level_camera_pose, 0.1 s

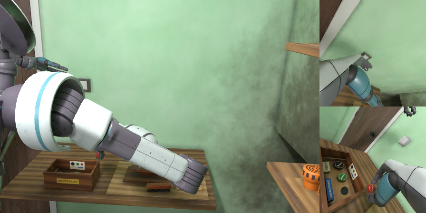R -294 659 1307, 1 97 26, -57 -21 80, 16, tips 21 32 153, 23 81 154, 9 56 78. L -529 253 1499, 98 20 -2, 5 -34 -94, 119, tips 21 13 152, 30 -130 154, 6 -130 154. Camera 811, 1 29 96, 100 -3 0
R426665577501597526443479580016t500500500i500500500m500500500 L368563625598520498505466406119t500500500i500500500m500500500

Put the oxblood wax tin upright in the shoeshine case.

R417667573501597526443479579001t502513497i502487497
